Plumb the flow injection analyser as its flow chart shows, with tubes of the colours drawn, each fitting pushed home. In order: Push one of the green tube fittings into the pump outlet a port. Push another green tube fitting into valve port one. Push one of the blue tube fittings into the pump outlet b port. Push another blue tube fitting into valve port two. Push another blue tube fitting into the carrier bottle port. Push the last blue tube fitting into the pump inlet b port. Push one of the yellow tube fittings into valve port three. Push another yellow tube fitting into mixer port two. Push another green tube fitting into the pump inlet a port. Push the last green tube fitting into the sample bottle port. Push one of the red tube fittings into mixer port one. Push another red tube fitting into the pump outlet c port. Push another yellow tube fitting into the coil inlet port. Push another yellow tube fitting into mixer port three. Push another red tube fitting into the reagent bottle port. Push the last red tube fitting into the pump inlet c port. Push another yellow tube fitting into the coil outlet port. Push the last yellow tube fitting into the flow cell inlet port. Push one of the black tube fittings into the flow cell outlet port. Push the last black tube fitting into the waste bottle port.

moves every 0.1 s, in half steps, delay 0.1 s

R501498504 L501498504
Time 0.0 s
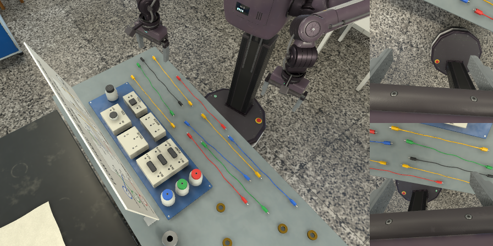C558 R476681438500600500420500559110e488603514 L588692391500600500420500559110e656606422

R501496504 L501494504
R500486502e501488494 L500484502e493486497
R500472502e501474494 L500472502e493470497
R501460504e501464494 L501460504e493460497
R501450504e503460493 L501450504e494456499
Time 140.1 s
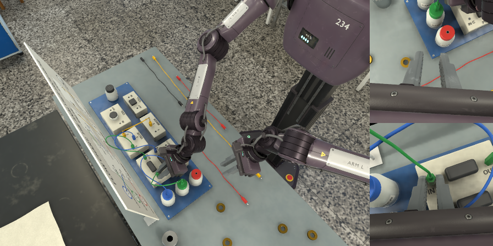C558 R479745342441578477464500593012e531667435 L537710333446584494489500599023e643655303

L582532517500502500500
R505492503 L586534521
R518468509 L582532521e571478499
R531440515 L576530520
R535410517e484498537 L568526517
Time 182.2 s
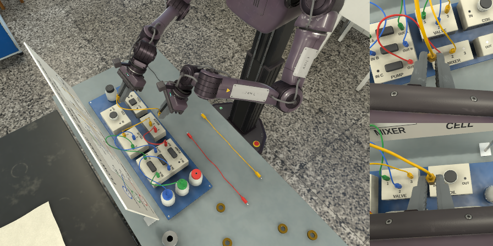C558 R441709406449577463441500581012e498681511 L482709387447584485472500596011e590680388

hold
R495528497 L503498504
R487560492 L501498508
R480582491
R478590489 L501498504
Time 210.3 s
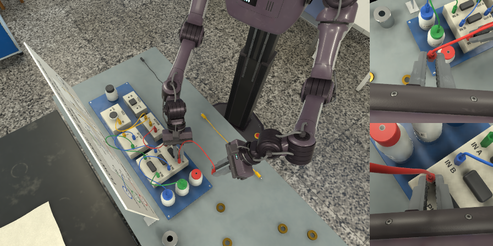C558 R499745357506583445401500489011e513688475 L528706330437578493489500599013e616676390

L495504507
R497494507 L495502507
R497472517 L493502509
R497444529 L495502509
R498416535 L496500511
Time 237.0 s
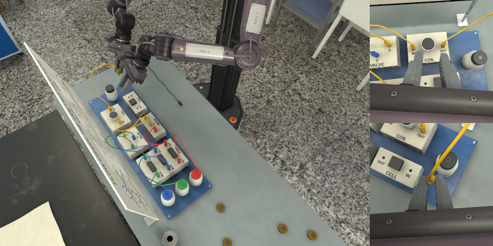C558 R434723449478583449408500540011e459679564 L445709417443577472456500590024e559670424

R539556443 L591498461e578480483
R520562472 L571500472e565478486
R505556493 L552500482
R499542504 L537498488
R501522504 L519498495
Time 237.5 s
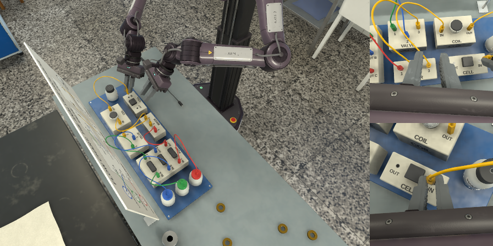C558 R441738437477583449409500540011e462679553 L465709407443577472456500590024e581664419

hold
hold
R501498504
hold
hold
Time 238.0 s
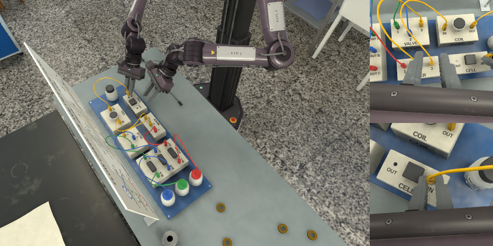C558 R441740437477583449409500540011e462679553 L467709407443577472456500590024e584663418

R499498504
R499498506 L501498504
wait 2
L501498504
hold
R498502502
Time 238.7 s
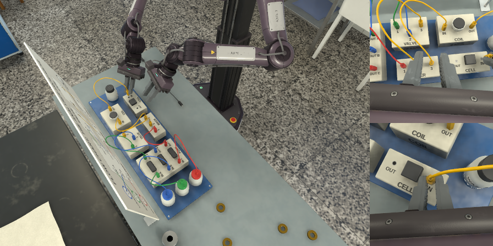C558 R441740438477583449409500540011e462679553 L467709407443577472456500590024e584663418

R498510500
R498516500
R501524504
R503526506
R501530508
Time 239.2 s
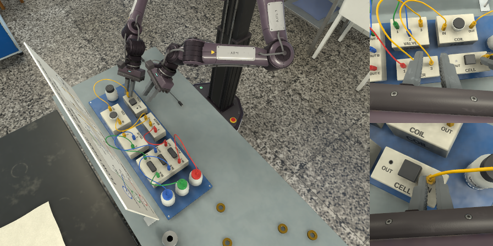C558 R441744437477583448409500540011e462679553 L467709407443577472456500590024e583663418

R501530508
R501528508
R501516506
R501508504
R501502504
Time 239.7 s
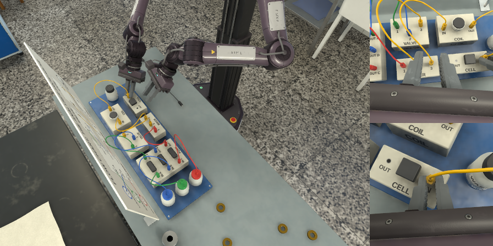C558 R441746437477582448409500540011e463680553 L467709407443577472456500590024e583663419

hold
hold
hold
hold
R500502502500500500510 L497502521508492501500
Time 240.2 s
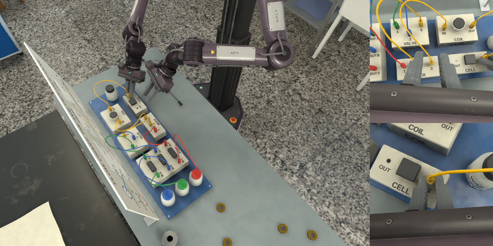C558 R441746437477583448409500540011e463680553 L467709407443577472456500590024e583663418

L496506539516486501500
L492508552523480502500
L492510562529476503500
R500496502 L492512574533472505500
R501492508 L491512581535468504500
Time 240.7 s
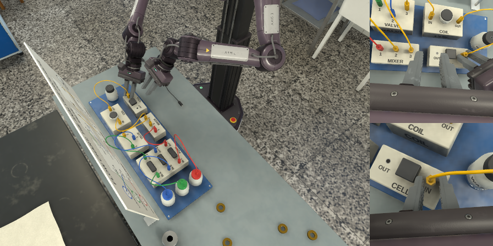C558 R440746437477583448408500540021e463680552 L465712419446581479442481579024e579669422

R507470519e492496513 L491514584539468504500
R513442528e490496526 L489514585539468504500
R513412532e492500528 L489518585539468504500
R513394532500500500525 L491520584539466504500
R506382527 L491520582537466504500
